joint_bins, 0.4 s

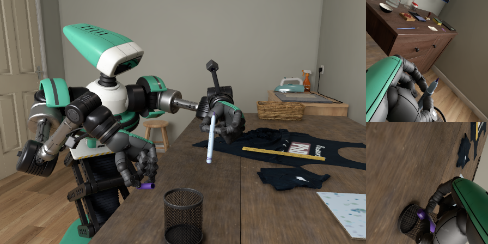R joints 81 18 -21 77 -120 90 82, 730 -125 843, 69 2 -72, -29 93 -24, 5, tips 18 33 106, 18 60 109, 6 44 66, -10 42 58, -21 41 53. L joints 102 27 -62 71 68 -37 80, 798 4 962, 24 -89 -40, -97 -26 -1, 1, tips 18 -34 106, 19 -57 107, 7 -44 66, -10 -42 59, -21 -41 53. Torso joints 74. Camera 1253 -369 1114, -82 54 -21, 55 83 0

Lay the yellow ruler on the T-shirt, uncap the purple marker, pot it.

125 124 141 87 129 108 155 0 128 130 127 128 126 127 128 128 126 128 129 128 128 129 127 128 122 128 121 124 133 130 0 128 128 128 128 128 128 128 128 128 128 128 128 128 128 128 128
